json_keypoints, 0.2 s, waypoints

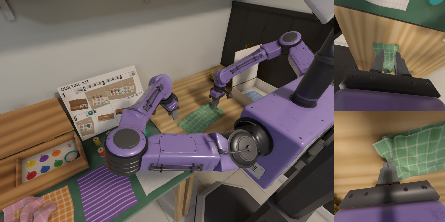R 458 -124 35, 0 6 -100, -13 99 6, 3. L 422 211 159, 2 -31 -95, 100 5 0, 30. Base. Camera -65 541 717, 64 -38 -67, -53 -85 -2
{"right": {"points": [458.8, -131.9, 155.2, 459.9, -136.0, 34.7, 457.0, -112.9, 36.2]}, "left": {"points": [420.1, 248.0, 273.5, 446.8, 212.5, 159.3, 397.1, 210.2, 159.2]}, "base": [0.0, 0.0, 0.000]}

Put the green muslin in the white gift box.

{"right": {"points": [459.3, -129.7, 163.2, 460.0, -133.6, 42.8, 457.3, -112.5, 44.0]}, "left": {"points": [419.8, 248.2, 273.4, 446.6, 212.7, 159.2, 396.8, 210.4, 159.1]}, "base": [-0.1, 0.0, 0.000]}
